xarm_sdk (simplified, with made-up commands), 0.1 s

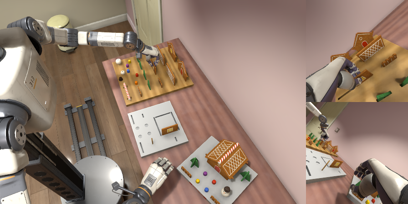R 490 -228 111, 46 49 -74, 52 53 67, 30, tips 15 24 124, 21 69 126, 4 69 125, -12 70 122, -27 72 109. L 558 409 68, 0 0 -100, -99 -11 0, 2, tips 16 -39 125, 21 -57 125, 4 -56 124, -10 -40 66, -22 -39 59. Base. Camera 463 -589 1070, 4 59 -81, 98 -16 -7
right.set_servo_cartesian([489.5, -227.6, 111.3, 137.9, -0.6, 135.8])
right.set_gripper_position(266)
right.move_thumb(15.0, 24.1, 124.1)
right.move_index(21.0, 69.4, 125.5)
right.move_middle(4.1, 68.9, 125.4)
right.move_ring(-12.4, 69.7, 121.7)
right.move_little(-27.5, 72.0, 109.2)
left.set_servo_cartesian([558.0, 409.2, 68.4, -180.0, -0.3, -83.8])
left.set_gripper_position(22)
left.move_thumb(15.8, -38.8, 124.5)
left.move_index(21.4, -57.1, 124.9)
left.move_middle(3.8, -55.6, 124.2)
left.move_ring(-9.7, -40.0, 66.4)
left.move_little(-21.6, -38.8, 59.4)
base.move(0.0, 0.0, 0.0)

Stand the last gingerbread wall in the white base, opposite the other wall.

right.set_servo_cartesian([489.3, -227.4, 111.5, 137.9, -0.6, 135.8])
right.set_gripper_position(267)
right.move_thumb(15.1, 23.6, 124.5)
right.move_index(21.0, 68.8, 125.7)
right.move_ring(-12.5, 70.2, 121.8)
right.move_little(-27.4, 72.2, 109.2)
left.set_servo_cartesian([557.9, 409.0, 68.3, -180.0, -0.2, -83.8])
left.set_gripper_position(0)
left.move_thumb(14.6, -50.2, 120.4)
left.move_index(21.0, -50.6, 122.9)
left.move_middle(4.8, -49.3, 121.1)
left.move_ring(-9.9, -40.2, 66.3)
left.move_little(-21.5, -38.8, 59.3)
base.move(0.1, -0.2, 0.0)
